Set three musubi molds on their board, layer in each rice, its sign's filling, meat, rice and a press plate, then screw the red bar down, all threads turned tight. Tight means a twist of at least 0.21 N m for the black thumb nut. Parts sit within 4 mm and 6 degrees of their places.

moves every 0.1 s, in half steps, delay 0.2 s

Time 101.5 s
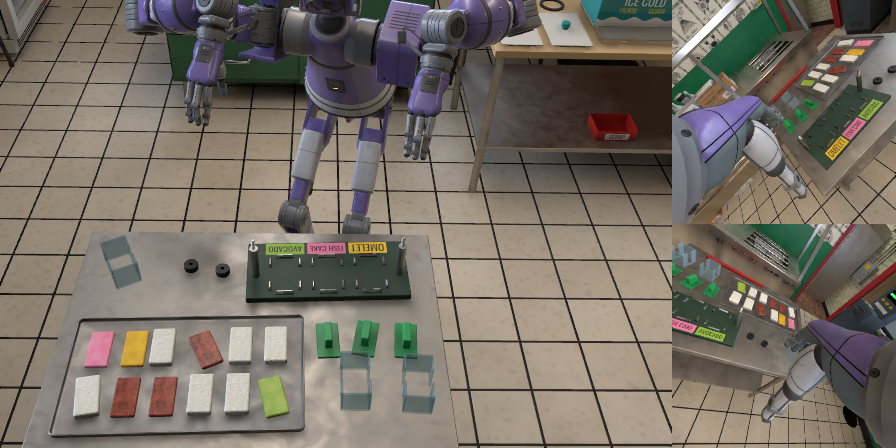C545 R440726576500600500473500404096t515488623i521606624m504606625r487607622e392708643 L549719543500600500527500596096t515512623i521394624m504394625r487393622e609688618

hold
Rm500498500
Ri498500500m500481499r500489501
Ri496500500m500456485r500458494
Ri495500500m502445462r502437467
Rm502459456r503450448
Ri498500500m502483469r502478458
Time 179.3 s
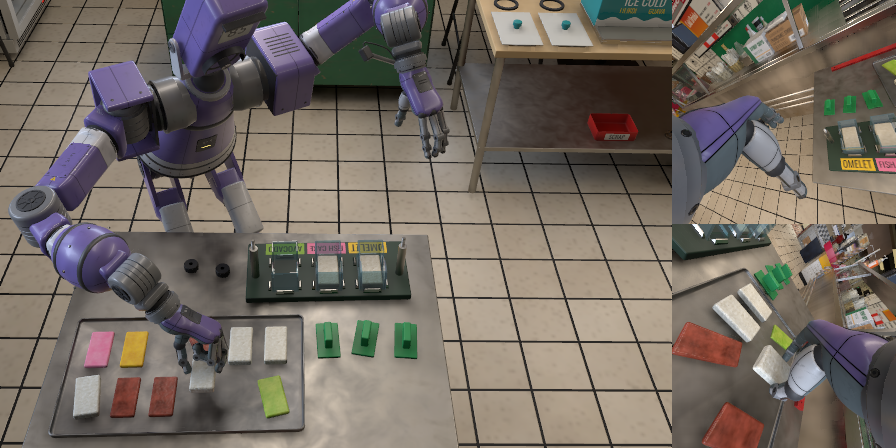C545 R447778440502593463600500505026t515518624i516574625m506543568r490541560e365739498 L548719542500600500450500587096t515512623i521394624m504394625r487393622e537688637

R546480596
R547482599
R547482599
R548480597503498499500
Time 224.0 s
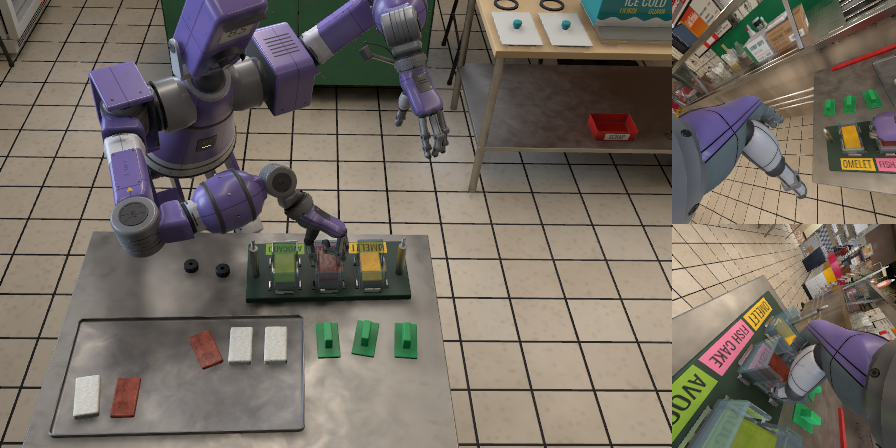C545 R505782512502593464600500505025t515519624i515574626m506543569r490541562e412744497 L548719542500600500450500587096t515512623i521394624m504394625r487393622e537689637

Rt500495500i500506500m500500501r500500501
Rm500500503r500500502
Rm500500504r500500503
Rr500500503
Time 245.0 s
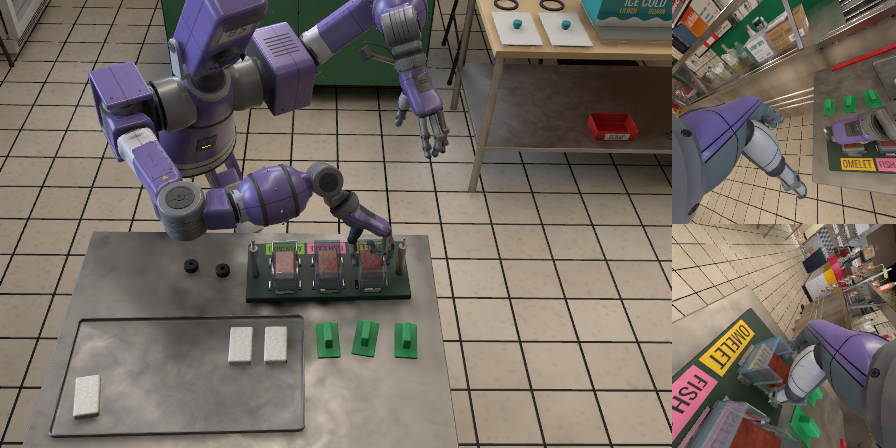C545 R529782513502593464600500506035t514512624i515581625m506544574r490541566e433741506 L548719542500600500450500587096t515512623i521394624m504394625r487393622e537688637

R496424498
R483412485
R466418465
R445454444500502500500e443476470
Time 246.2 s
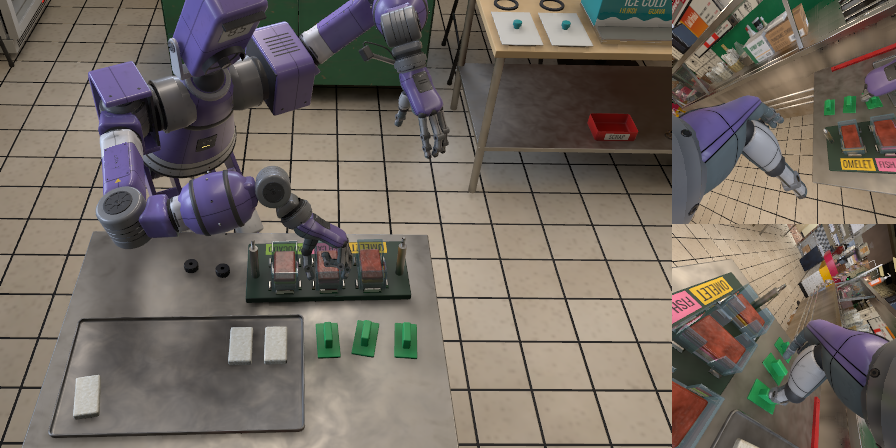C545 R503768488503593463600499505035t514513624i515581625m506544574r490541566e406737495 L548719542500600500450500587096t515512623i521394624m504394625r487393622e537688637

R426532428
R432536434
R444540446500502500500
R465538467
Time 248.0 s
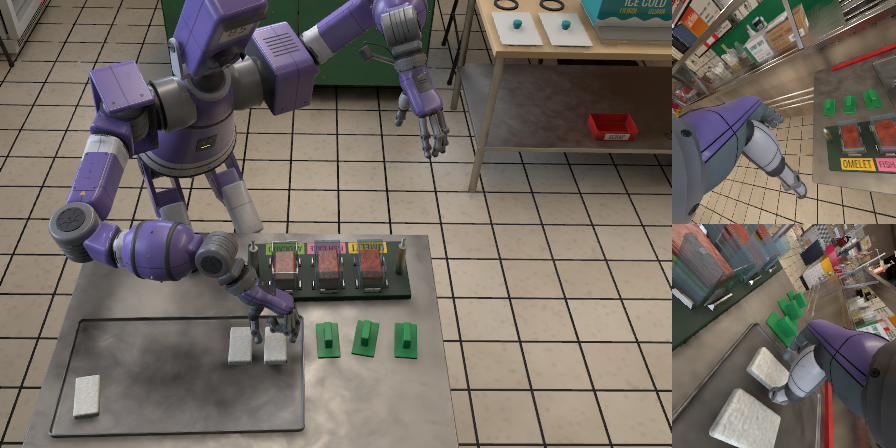C545 R479788465502593464600500504034t515513624i515580625m506544574r490541566e382747495 L548719542500600500450500587096t515512623i521394624m504394625r487393622e537688637

Rt500504500i500495500
Rt500501500i500498500
Rt500504499i500496499m500500498r500500498
Rm500500497r500500497
Rt500506499i501494499m500500497
Rt500505500m500500497r500500497
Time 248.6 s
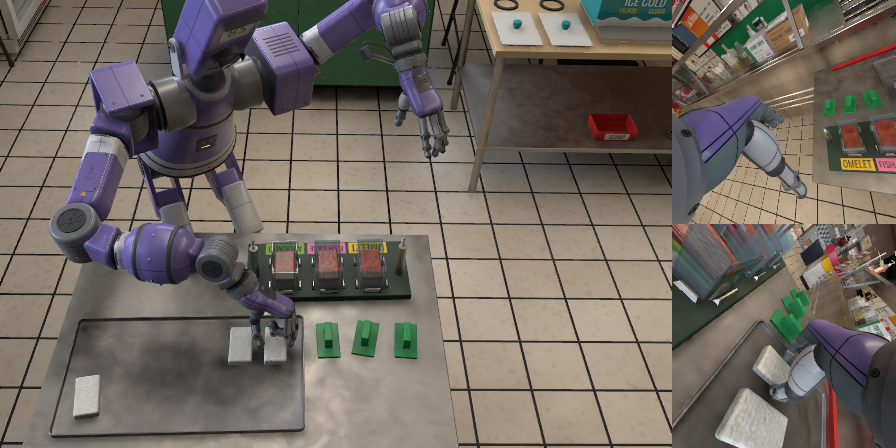C545 R479791465502593463600499504027t515517624i515575625m506544573r490541565e382747496 L548719542500600500450500587096t515512623i521394624m504394625r487393622e537688637

Rm500500497
Rm500500497r500501498
R500498500
R500494500
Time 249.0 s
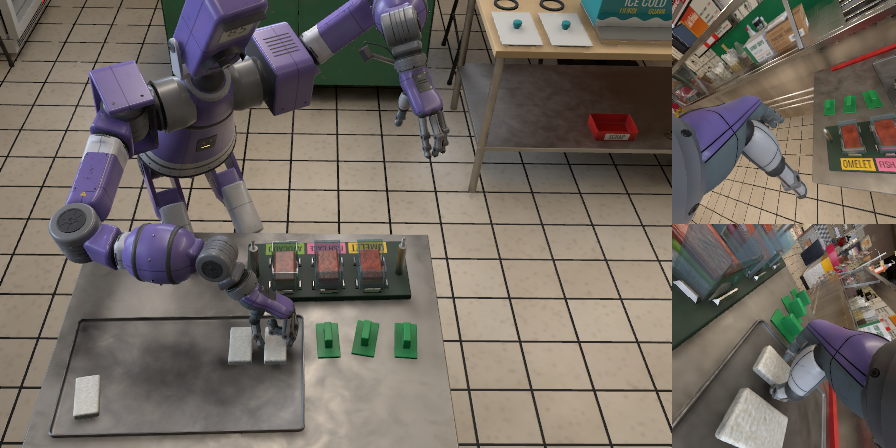C545 R479791465502593463600499504026t515518624i515574625m507544569r490541561e382747496 L548719542500600500450500587096t515512623i521394624m504394625r487393622e537688637

R500486500
R500474500
R502448505
R507422512
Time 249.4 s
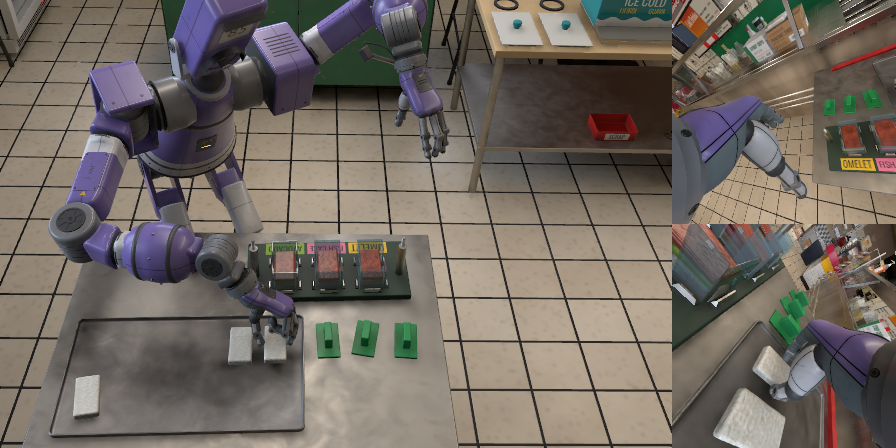C545 R479789465502593464600500505026t515518624i515574625m507544567r490542561e382747495 L548719542500600500450500587096t515512623i521394624m504394625r487393622e537688637

R519414534
R532420558
R544444579e538468494
R551466592e546474496
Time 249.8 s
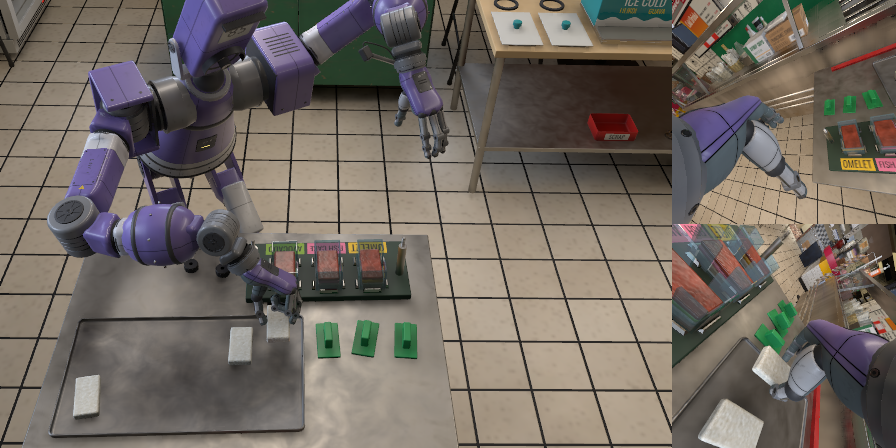C545 R482775470502593463600499505026t515518624i515574625m507544567r490542561e384742494 L548719542500600500450500587096t515512623i521394624m504394625r487393622e537688637

R556480599
R557482601
R555486598500498500500
R555488598
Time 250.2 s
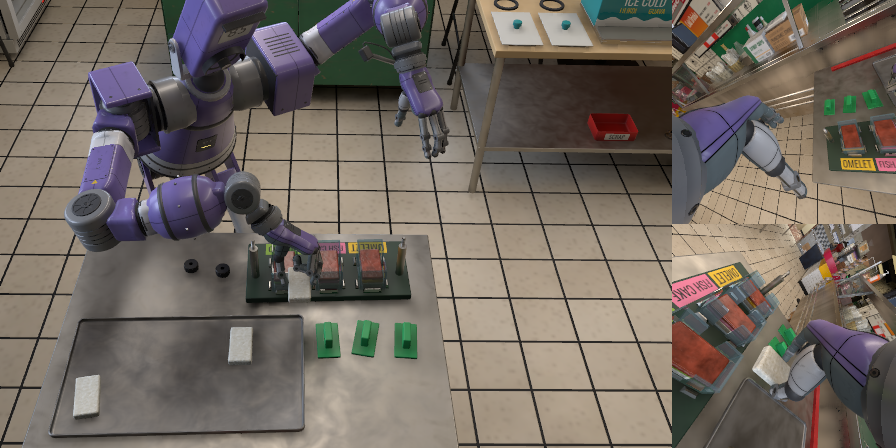C545 R492767488502593463600499504026t515518624i515574625m507544567r490542561e393736494 L548719542500600500450500587096t515512623i521394624m504394625r487393622e537688637

R550494589
R543502577t501506500i500496500r500500499
R527514549e538498510
R510522520
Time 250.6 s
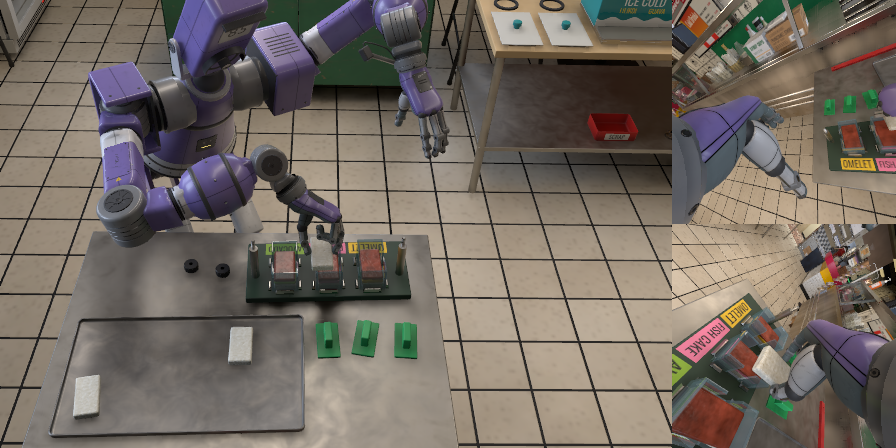C545 R503766508502593463600500505026t515518624i515574625m507544567r490542560e408735495 L548719542500600500450500587096t515512623i521394624m504394625r487393622e537688637

R501518503
R500508500
hold
hold
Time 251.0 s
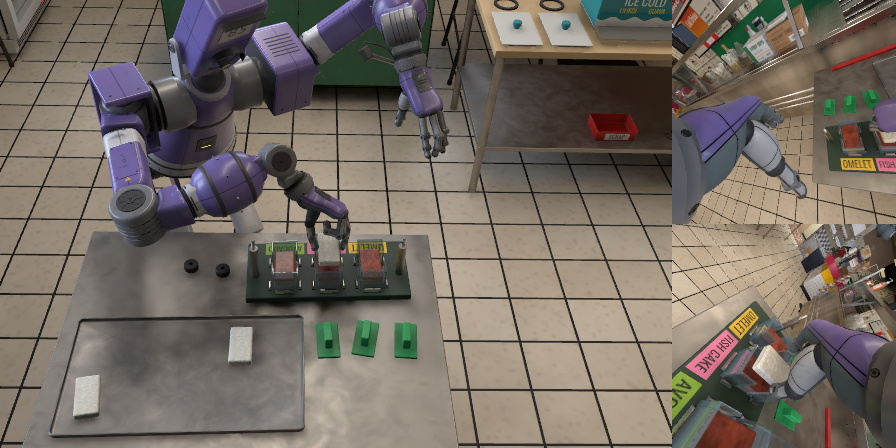C545 R505769512502593463600500505026t516519625i515575626m507544567r490542560e413736497 L548719542500600500450500587096t515512623i521394624m504394625r487393622e537688637

hold
R500508500
R500520500501500503500
R500534500
R500540500
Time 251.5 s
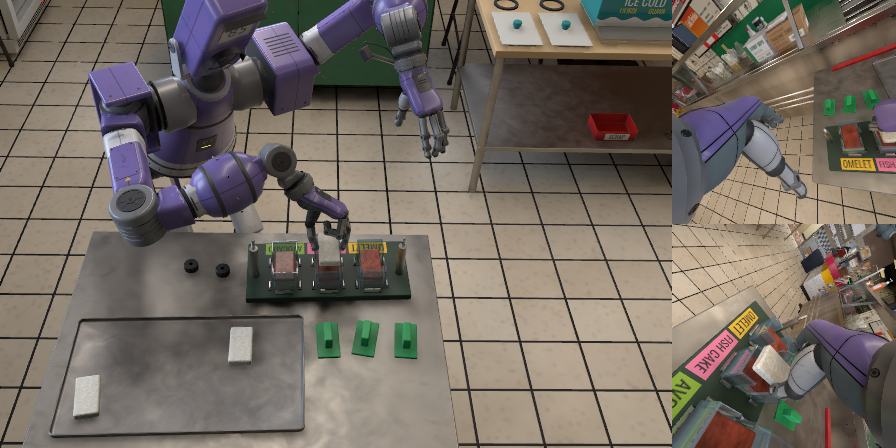C545 R506769512502593463600499505026t516519625i515575626m507544567r490542560e413736497 L548719542500600500450500587096t515512623i521394624m504394625r487393622e537688637

R500538500
R500526500t500503499
R500514500t500501500i500498500
Rt500499500i500501500
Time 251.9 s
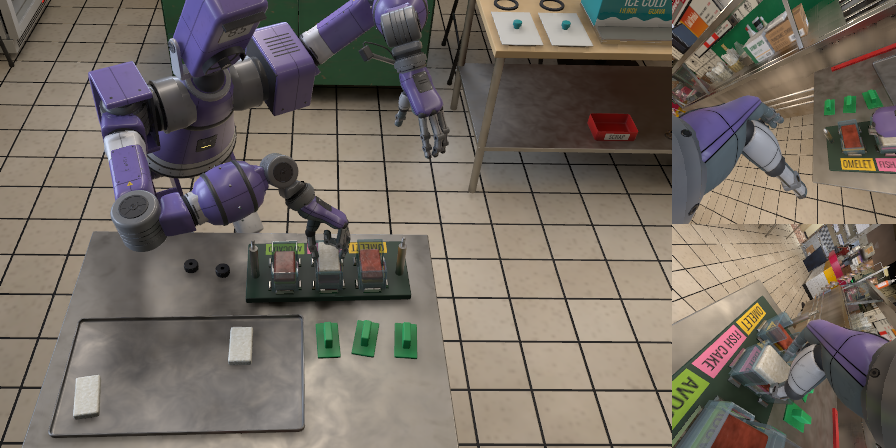C545 R506777512501593464600501505026t516519625i515575626m507544567r490542560e413740497 L548719542500600500450500587096t515512623i521394624m504394625r487393622e537688637

Rt500499500i500502500
Rt500499500i500502500
Rt500498500i500503500
Rt500495500i500505500m500500501r500500501
Rt500496500m500500504r500499503
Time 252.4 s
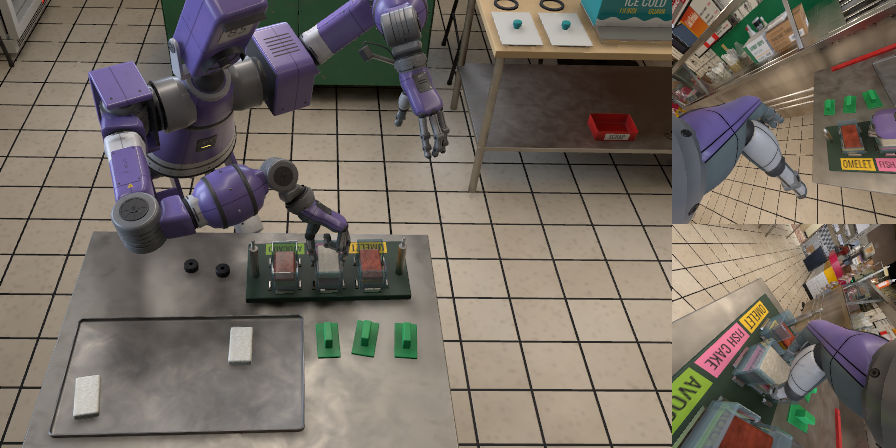C545 R506778512501593464600501505029t515516625i515577626m507544567r490542560e413741497 L548719542500600500450500587096t515512623i521394624m504394625r487393622e537688637

Ri500502500m500500505r500499505
Rm500500505
Rr500500503
hold
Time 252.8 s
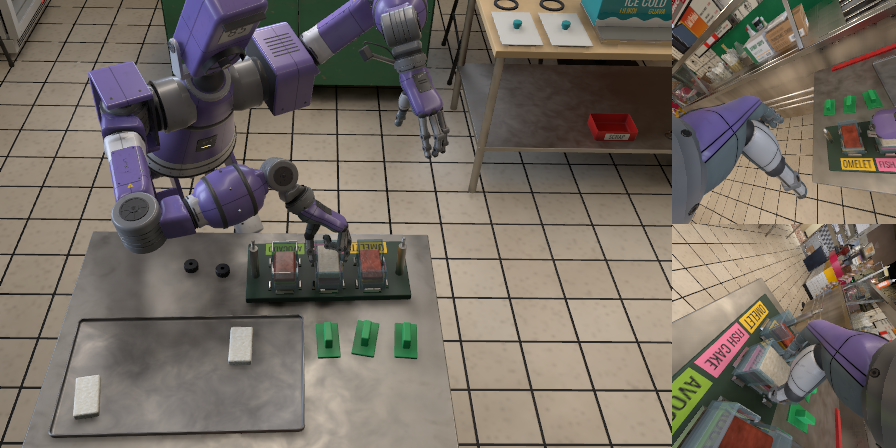C545 R506778512501593464600501505035t515512625i515581626m507544572r490540563e413741497 L548719542500600500450500587096t515512623i521394624m504394625r487393622e537688637

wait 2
R500486500
R498472499
R490446493
R475432483
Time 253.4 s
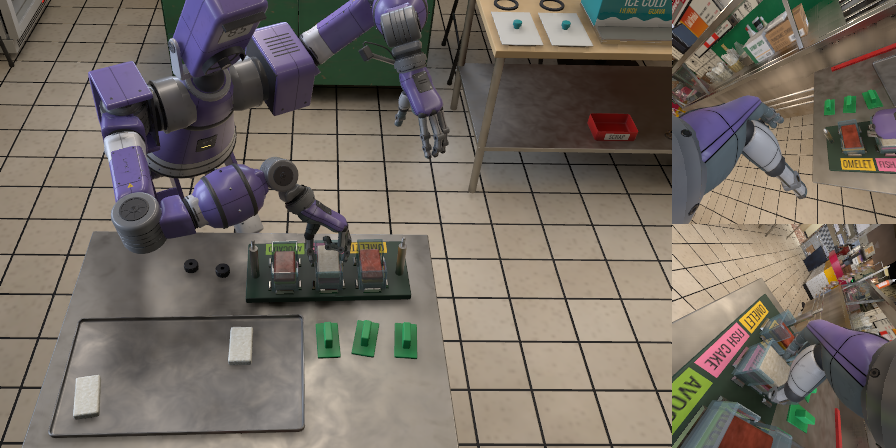C545 R505778512501593464600501505035t515512625i515581626m506544574r490541565e413741497 L548719542500600500450500587096t515512623i521394624m504394625r487393622e537688637

R450438465500498500500e447464485
R427464449500496500500m500500501e417480484
R413486437e393496486
R406502436500498500500
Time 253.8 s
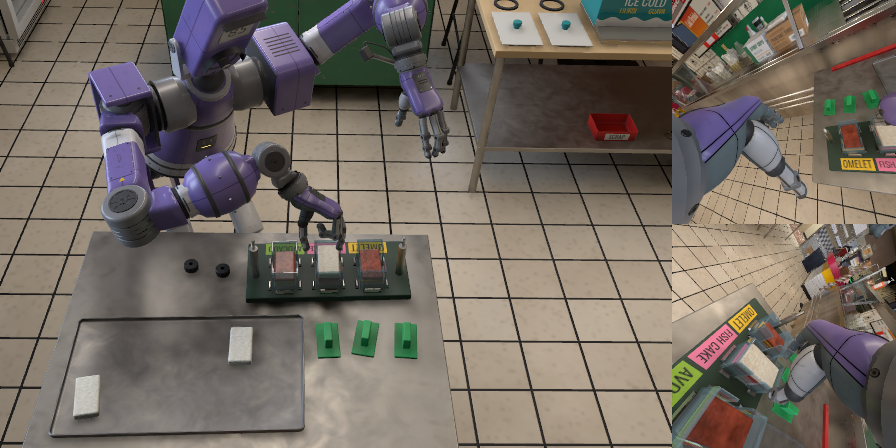C545 R502767510502593464600500506035t515512625i515581626m506544574r490541565e408735495 L548719542500600500450500587096t515512623i521394624m504394625r487393622e537689637

R405512436500498500500
R406512436500496500500
R409514435
R409512435502496501500
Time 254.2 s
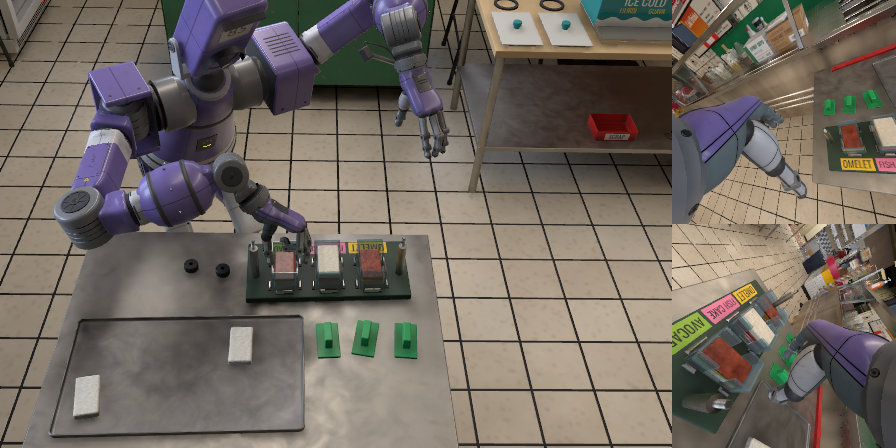C545 R482765496503593463600500508035t515512625i515581626m506544575r490541565e386735494 L548719542500600500450500587096t515512623i521394624m504394625r487393622e537688637

R408514437e406500528
R406512434499498502500e414496531
R408512437499498502500e423500534
R408512437500496500500e429502536
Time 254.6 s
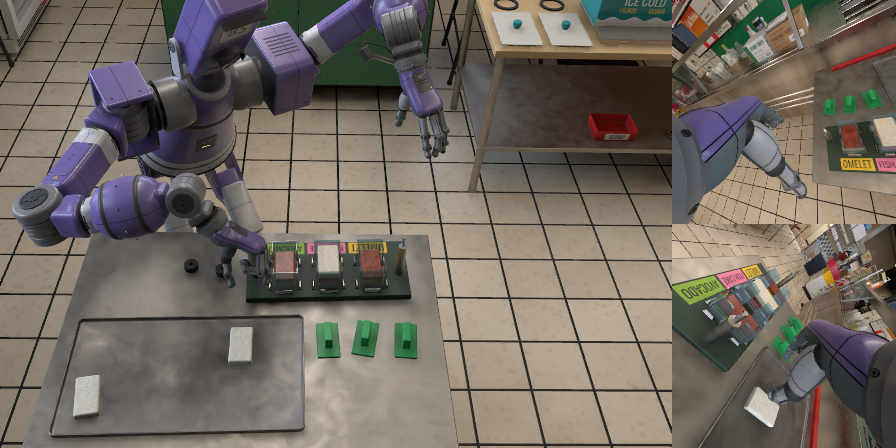C545 R463768483504593464599500511035t515512625i515581626m506544575r490541565e365737498 L548719542500600500450500587096t515512623i521394624m504394625r487393622e537688637

R407514435e432498538
R407512435500498500500
R407512435499496502500
R410512438
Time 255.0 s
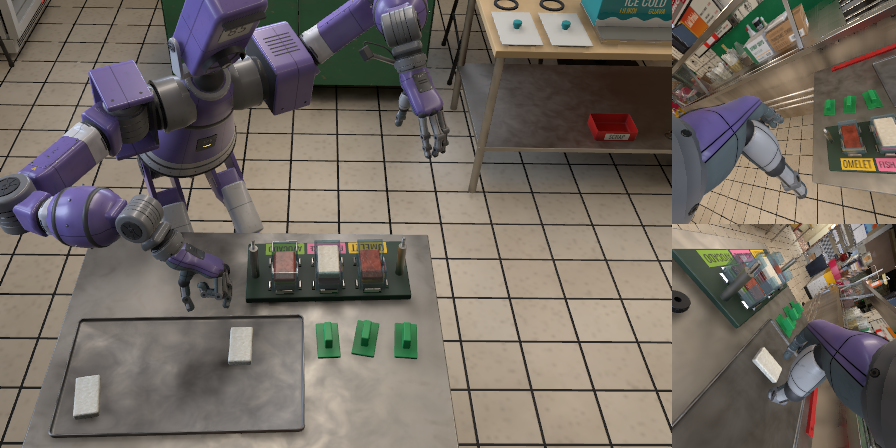C545 R444770470505593464599500513035t515512625i515581626m506544575r490541565e350737506 L548719542500600500450500587096t515512623i521394624m504394625r487393622e537688637

R408512437
R406512434500498500500
R408514437500496500500
R406514436500496500500
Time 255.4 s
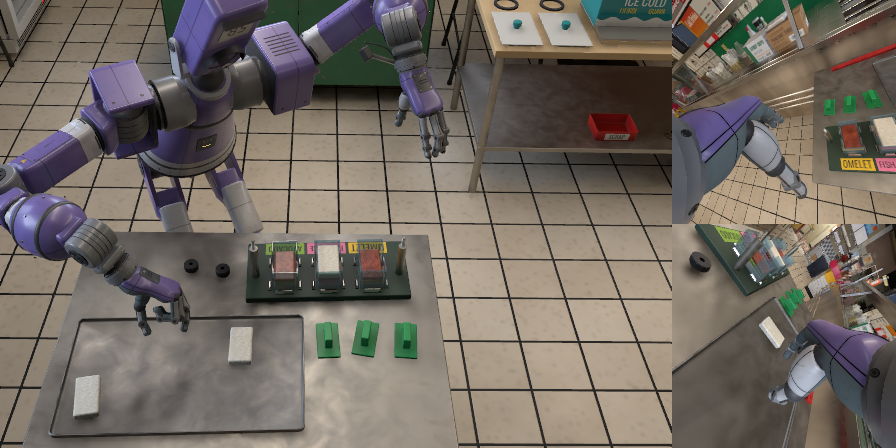C545 R425773456505593464599500515035t515512625i515581626m506544575r490541565e341737512 L548719542500600500450500587096t515512623i521394624m504394625r487393622e537688637

R411512436499496502500
R411512436e505496494
R417518442499498502500
R430524452499498502500
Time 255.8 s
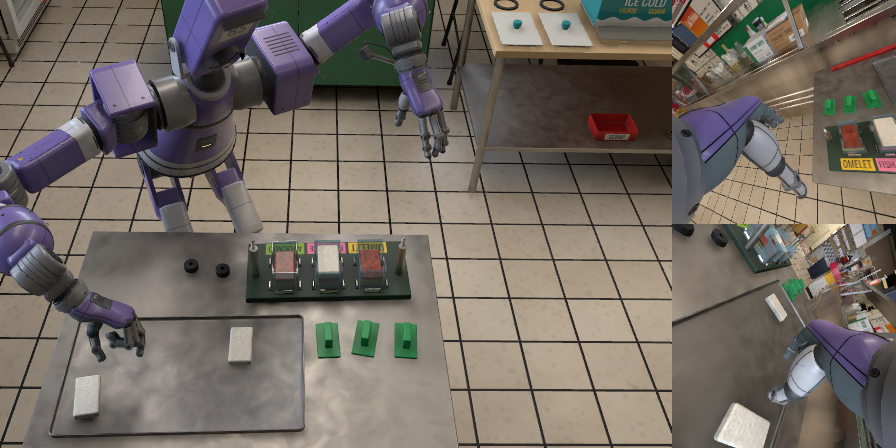C545 R406775443507593464598500517035t515512625i515581626m506544575r490541565e339737513 L548719542500600500450500587096t515512623i521394624m504394625r487393622e537688637

R459528471
R482528487
R496518498
R500506500500500500500
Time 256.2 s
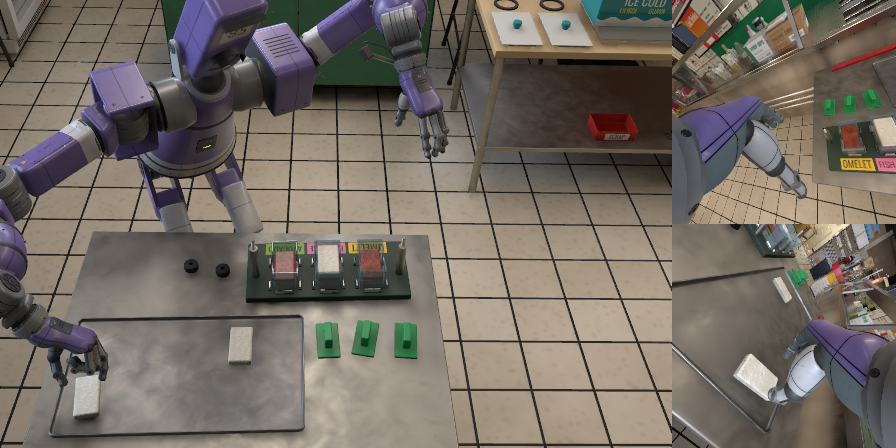C545 R392780433507593464598500519035t515512625i515581626m506544575r490541565e342738511 L548719542500600500450500587096t515512623i521394624m504394625r487393622e537689637

hold
hold
hold
R502510501
